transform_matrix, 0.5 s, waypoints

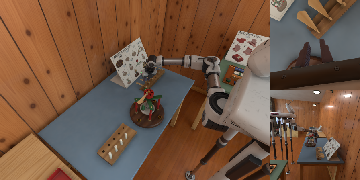R 771 -267 147, 22 -13 -97, -55 -83 -1, 24. Base. Camera 310 548 990, 40 -57 -72, -82 -58 0
matrix: 0.804 -0.553 0.220 0.771 -0.537 -0.833 -0.132 -0.267 0.256 -0.012 -0.967 0.147; gripper: 0.024
base: 0.000 0.000 0.000

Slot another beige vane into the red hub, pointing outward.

matrix: 0.967 0.003 0.255 0.788 -0.001 -1.000 0.015 -0.289 0.255 -0.015 -0.967 0.088
